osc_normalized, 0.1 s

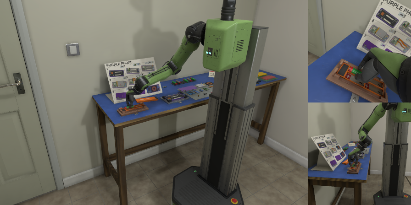R 348 -474 42, 18 -2 -98, -11 -99 0, 7, tips 15 31 124, 15 63 126, 6 43 72, -10 40 64. Base. Camera 1040 703 722, -55 -71 -44, -79 61 1

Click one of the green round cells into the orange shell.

[-0.001, 0.013, 0.020, 0.000, 0.000, 0.000, 0.98, 0.001, 0.007, 0.000, 0.002, -0.018, -0.005, 0.000, 0.000, 0.000, 0.000, 0.000, 0.000, 0.000, 0.000, 0.000]
